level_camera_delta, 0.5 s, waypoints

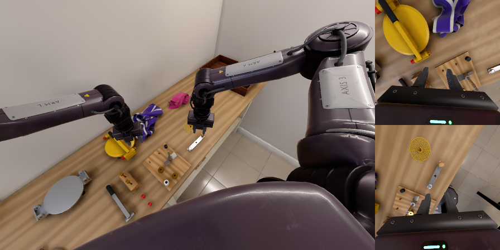R 58 547 366, 0 100 0, 98 0 -17, 34. L -256 573 322, 0 100 0, 96 0 26, 46. Base. Head -20 53. Camera 724, 0 80 59, 100 0 0

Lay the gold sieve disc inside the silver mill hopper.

R500500500 L500500500500500500500 B533391445
